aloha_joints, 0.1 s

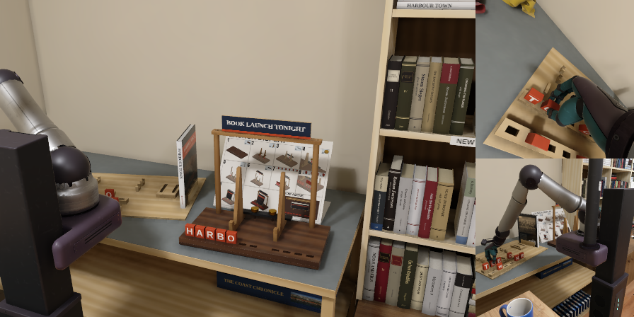R joints -70 60 -32 94 36 2 10, 487 385 58, 1 0 -100, 97 24 1, 12, tips 15 32 124, 24 59 125, 6 59 125, -10 40 65, -21 40 59. Torso joints 795. Base. Camera -788 -826 802, 86 35 -36, 38 -93 -1
[-1.224, 1.045, -0.553, 1.649, 0.630, 0.033, 0.173, 0.12, 0.015, 0.032, 0.124, 0.024, 0.059, 0.125, 0.006, 0.059, 0.125, -0.010, 0.040, 0.065, -0.021, 0.040, 0.059, 0.795, 0.000, 0.000, 0.000]

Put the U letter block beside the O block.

[-1.258, 0.977, -0.605, 1.675, 0.617, 0.090, 0.169, 0.00, 0.017, 0.051, 0.118, 0.022, 0.050, 0.123, 0.006, 0.051, 0.121, -0.010, 0.040, 0.062, -0.020, 0.040, 0.056, 0.795, 0.000, 0.000, 0.000]
